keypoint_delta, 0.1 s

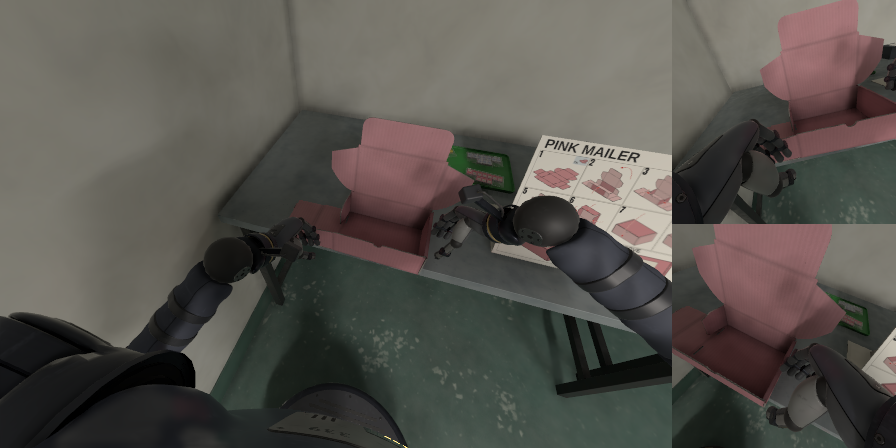R 229 469 329, -40 92 -5, 23 15 96, 56, tips 15 12 124, 21 82 126, 4 83 125, -12 83 122, -27 85 109. L -55 499 333, 46 88 11, -14 19 -97, 17, tips 15 -31 124, 21 -63 125, 4 -63 125, -13 -63 122, -28 -65 109. Base. Head 16 51. Camera 586, 0 78 63, 100 0 0

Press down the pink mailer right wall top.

R496502514507502503507502494t500503500i501498500m500499500r500499500l500499500 L500500500501499504500501496t500500500i500500500m500500499r500500500l500500500 B500500500 E500500
